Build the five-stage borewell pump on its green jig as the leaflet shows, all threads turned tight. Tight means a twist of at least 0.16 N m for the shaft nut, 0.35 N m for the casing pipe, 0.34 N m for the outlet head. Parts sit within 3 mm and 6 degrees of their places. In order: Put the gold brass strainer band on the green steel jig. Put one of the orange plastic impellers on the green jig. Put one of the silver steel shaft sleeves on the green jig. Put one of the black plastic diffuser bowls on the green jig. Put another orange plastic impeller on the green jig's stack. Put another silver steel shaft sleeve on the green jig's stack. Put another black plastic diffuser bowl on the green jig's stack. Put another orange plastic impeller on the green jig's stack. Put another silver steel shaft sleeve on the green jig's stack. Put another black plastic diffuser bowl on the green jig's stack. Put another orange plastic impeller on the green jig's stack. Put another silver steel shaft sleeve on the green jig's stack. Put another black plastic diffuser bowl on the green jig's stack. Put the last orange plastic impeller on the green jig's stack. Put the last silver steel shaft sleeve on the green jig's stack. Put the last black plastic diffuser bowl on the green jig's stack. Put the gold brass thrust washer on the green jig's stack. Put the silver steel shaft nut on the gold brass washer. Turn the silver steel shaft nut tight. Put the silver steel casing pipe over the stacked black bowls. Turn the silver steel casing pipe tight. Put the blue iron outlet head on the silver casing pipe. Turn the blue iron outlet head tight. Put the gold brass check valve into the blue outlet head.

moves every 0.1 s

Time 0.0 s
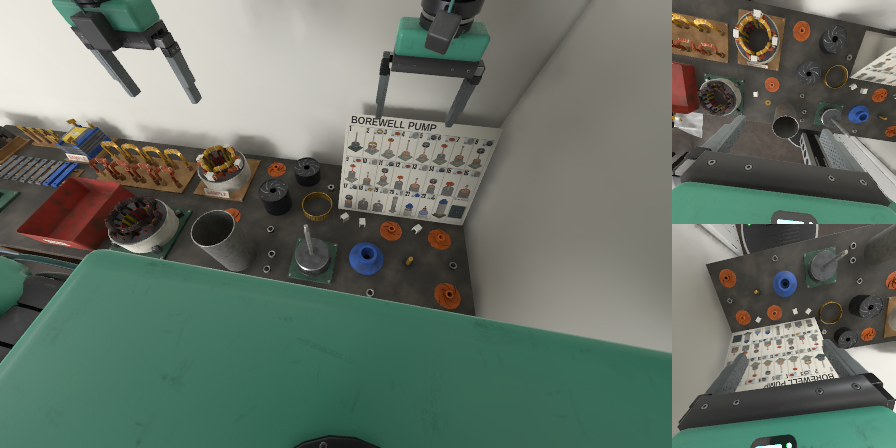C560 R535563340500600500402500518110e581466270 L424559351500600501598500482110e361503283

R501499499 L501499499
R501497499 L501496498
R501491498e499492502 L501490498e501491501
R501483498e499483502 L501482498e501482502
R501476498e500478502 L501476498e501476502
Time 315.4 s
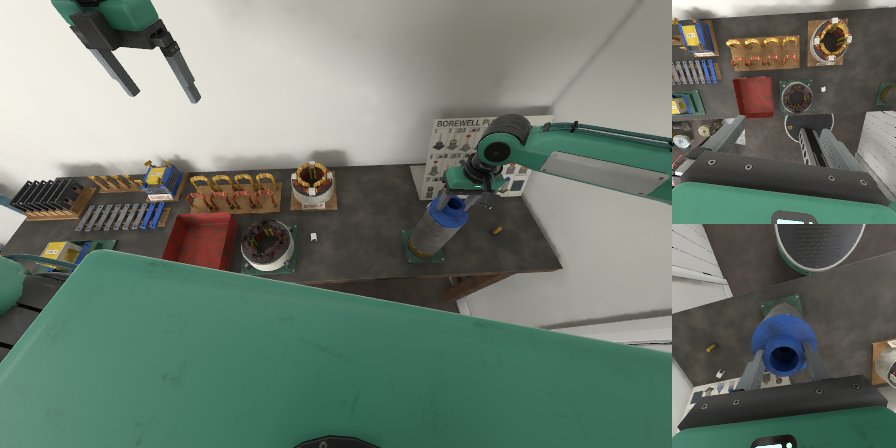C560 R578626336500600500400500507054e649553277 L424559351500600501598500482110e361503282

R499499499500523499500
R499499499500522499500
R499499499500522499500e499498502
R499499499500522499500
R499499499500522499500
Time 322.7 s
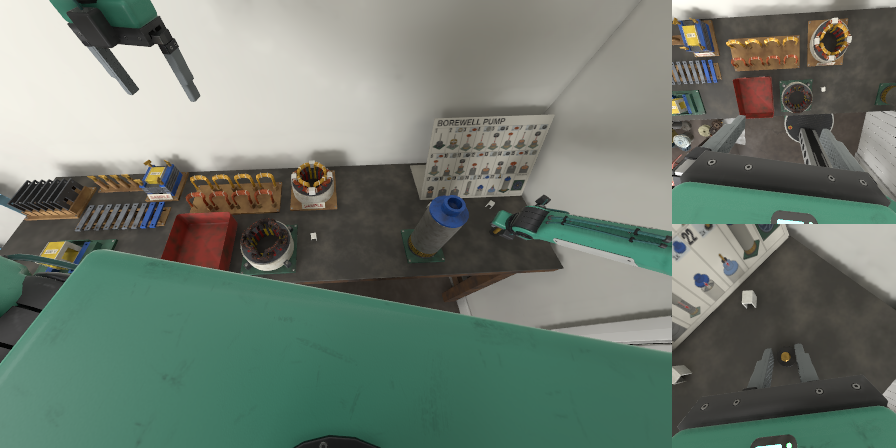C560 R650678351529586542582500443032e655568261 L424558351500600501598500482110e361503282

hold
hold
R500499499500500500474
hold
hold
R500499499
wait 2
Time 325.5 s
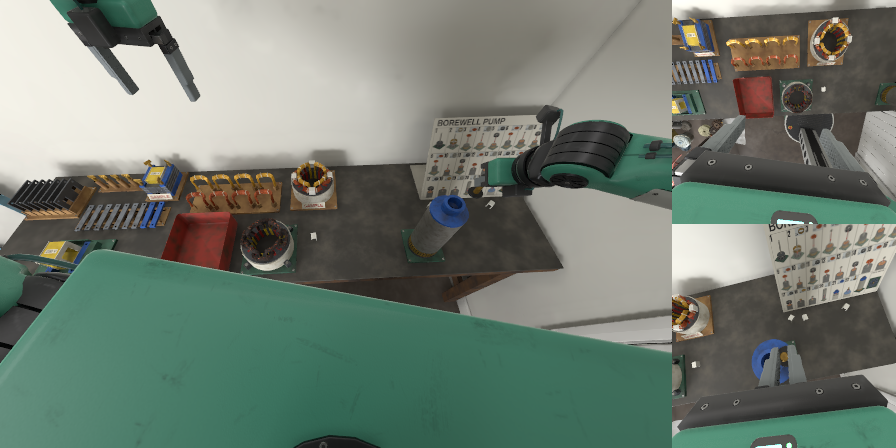C560 R585603339499586552600500502012e658540254 L424558351500600501598500482110e361502282

R475505494500493500500
R488518496500496500500
R497518498500498501500
R500510499
R501504499
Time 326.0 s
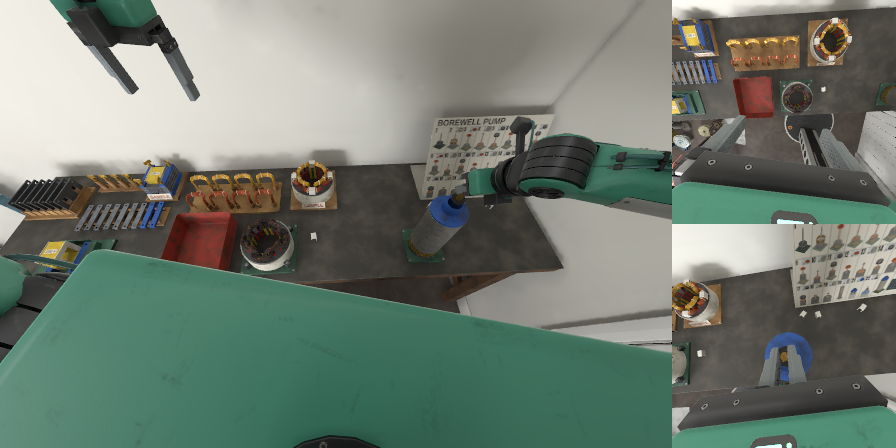C560 R578608338495586551600500509012e656542259 L424558351500600501598500482110e361502282

R500502499
hold
hold
hold
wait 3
R500500498
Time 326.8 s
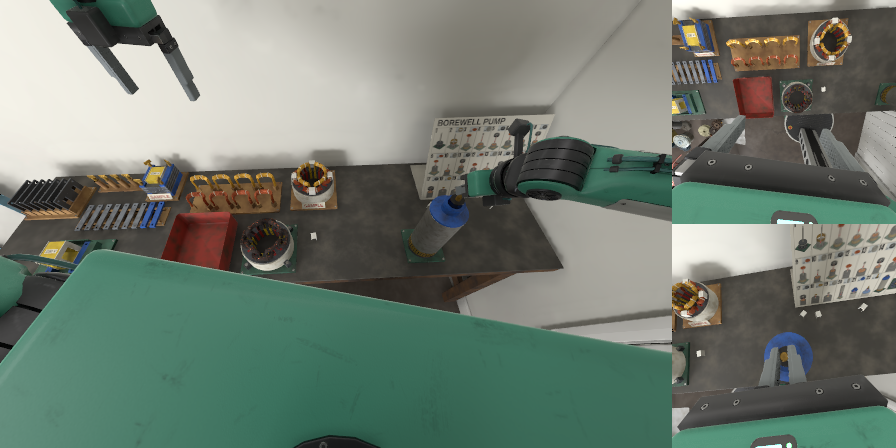C560 R578609338495586551600500509012e657542259 L424558351500600501598500482110e361503282

hold
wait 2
R500500499
R500502499
R500504499
R500505499
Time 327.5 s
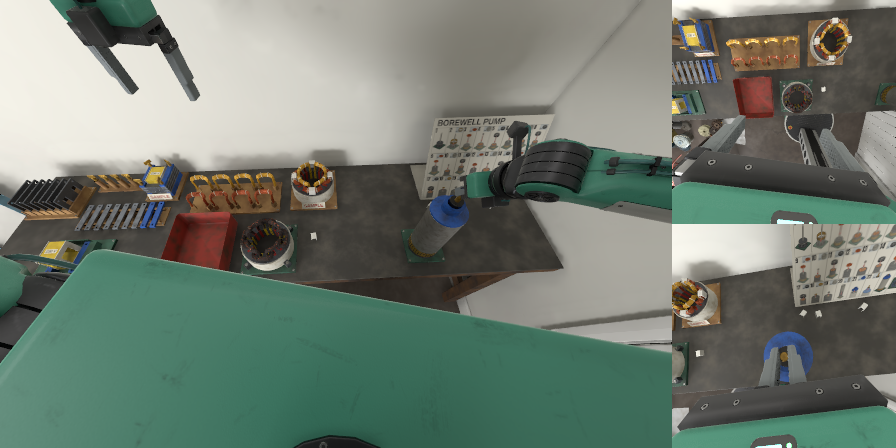C560 R578611338495586551600500509012e657543259 L424558351500600501598500482110e361502282

R500505499
R500505498
R500505498
R500505498
R501505499
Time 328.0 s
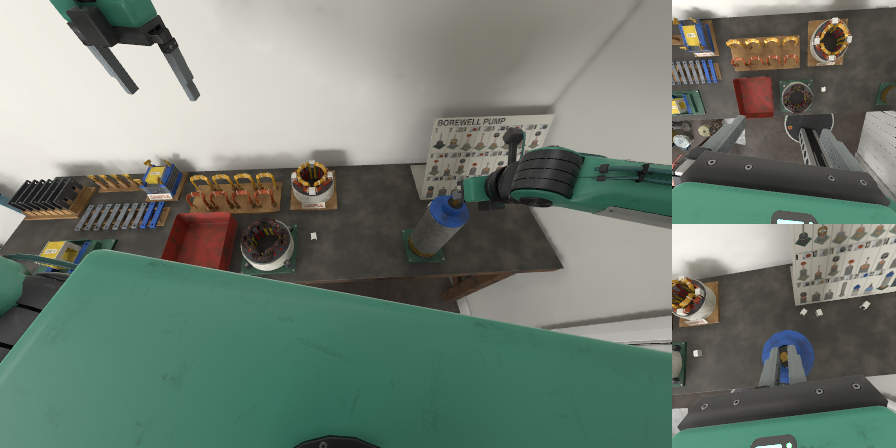C560 R578614337495586551600500509012e657544260 L424558351500600501598500482110e361503282

R501505499
R500505499
R499505499
R500505499
R500505499
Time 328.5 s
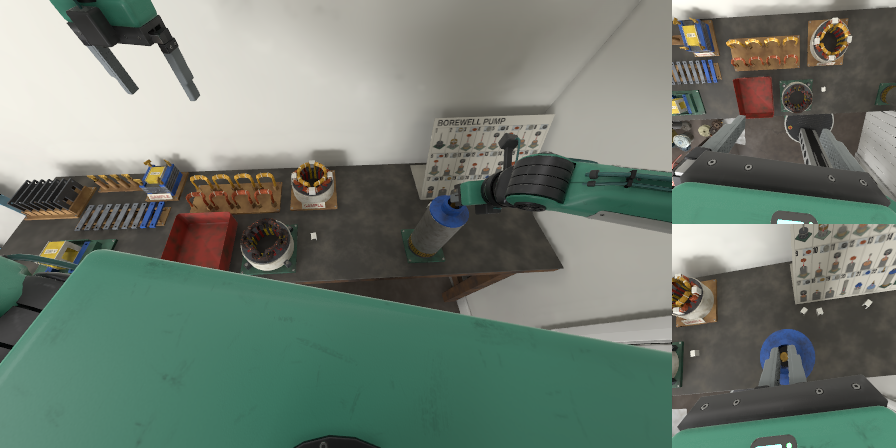C560 R579617338495586551600500509012e656545260 L424558351500600501598500482110e361502282

R500504499
R500504498
R500504498
R500504498
R500499499500500500500
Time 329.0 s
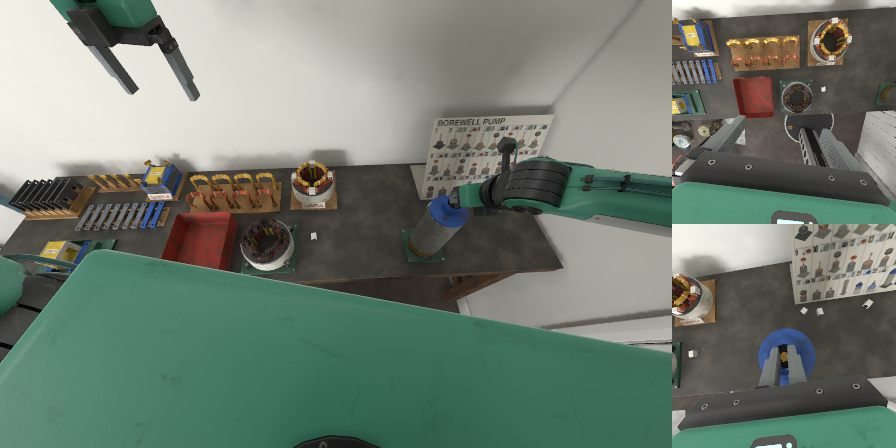C560 R579618338495585552600500509012e657546261 L424558351500600501598500482110e361503283

hold
hold
hold
hold
hold
R500499499500500500511
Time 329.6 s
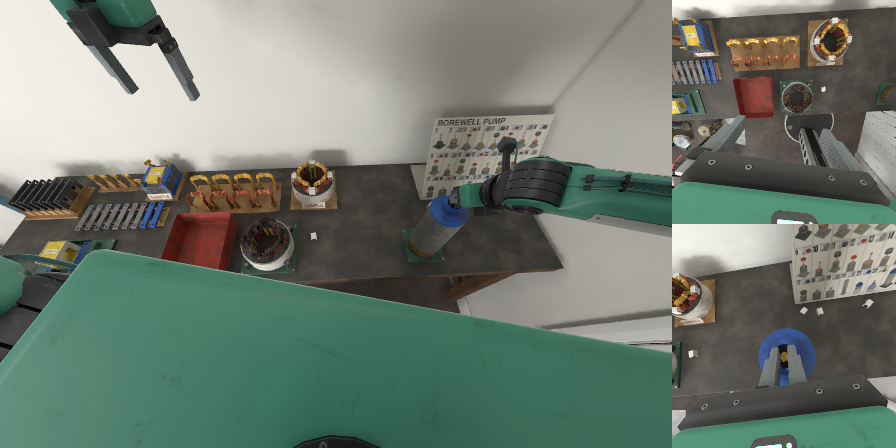C560 R579618338495585552600500509012e657546260 L424558351500600501598500482110e361503282

hold
hold
hold
R500497499499500500500
R502486500496500499500
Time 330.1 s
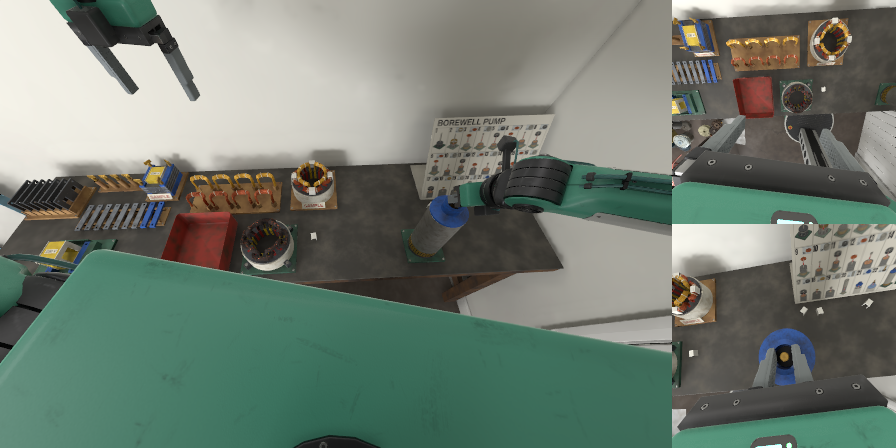C560 R579617338495586551600500509023e656546261 L424558351500600501598500482110e361502282

R506476502492500499500
R516472506489500499500
R526476510487500499537
R534482514487500499500
R538487515488500499500
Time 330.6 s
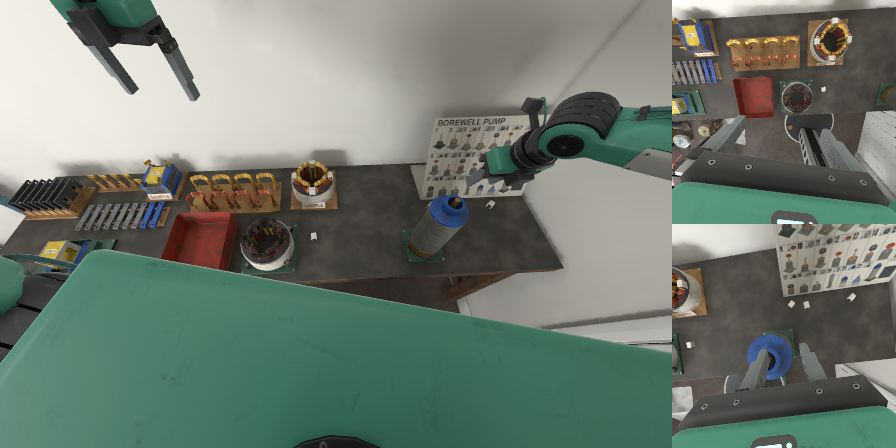C560 R591606343497595532600500509056e656539259 L424558351500600501598500482110e361503282

R538491515489500499500
R536491514489500498500e497493506
R530492512491500498500e496493508
R523493509493500499500e496495508
R515496505495500499500
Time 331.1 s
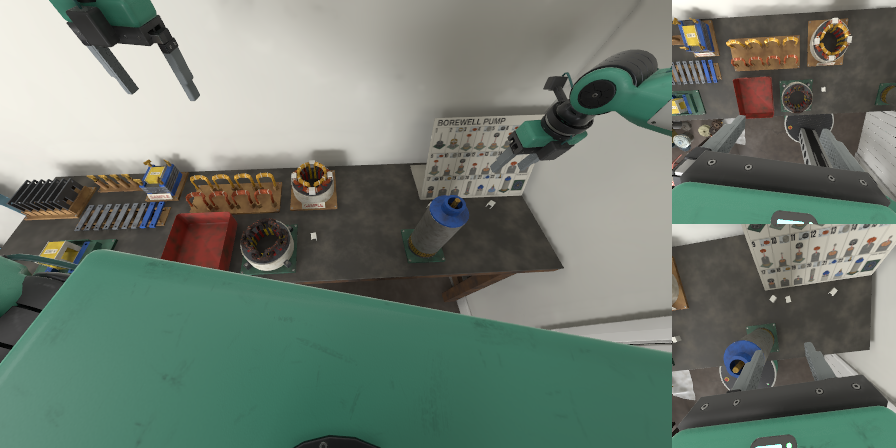C560 R607602350498599516600501510060e655536261 L424558351500600501598500482110e361503282

R510497503
hold
hold
R500500499500500500500
hold
R500499499
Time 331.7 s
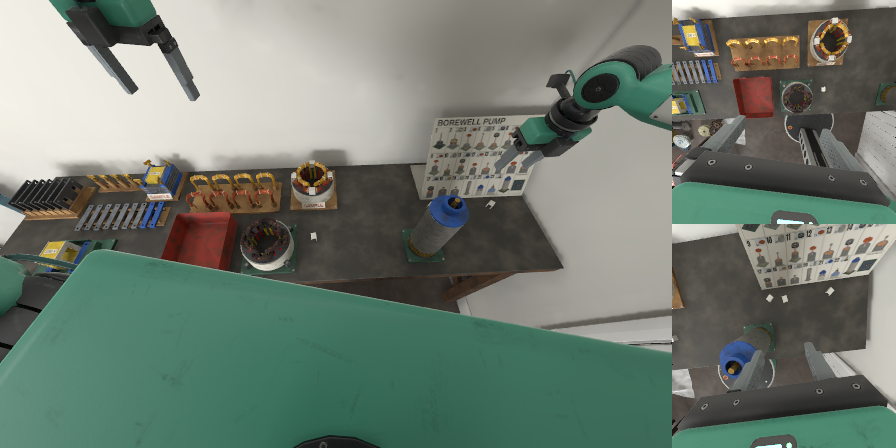C560 R609602350499599514600500510060e655536262 L424558351500600501598500482110e361503282

hold
hold
hold
hold
hold
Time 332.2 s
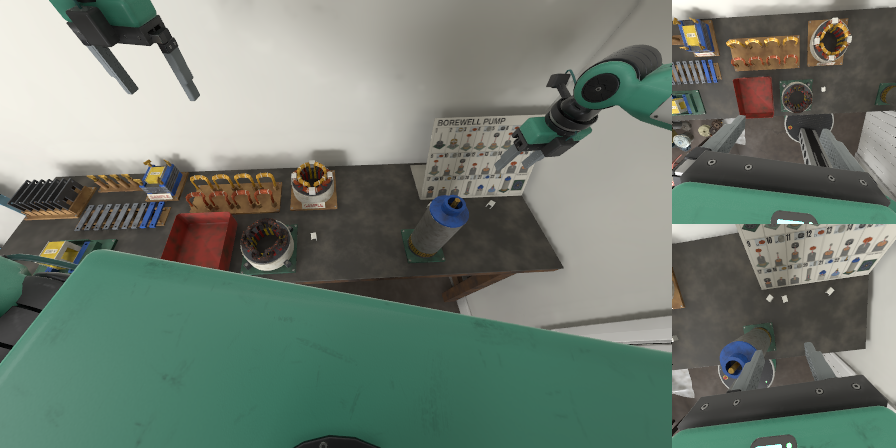C560 R608602350499599514600500510060e655536262 L424558351500600501598500482110e361503282

hold
hold
hold
hold
hold
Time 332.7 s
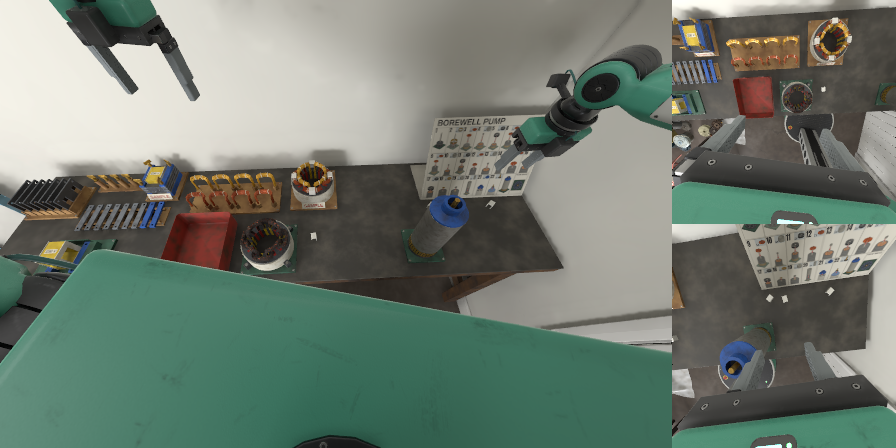C560 R608602350499599514600500510060e655536262 L424558351500600501598500482110e361503282

done
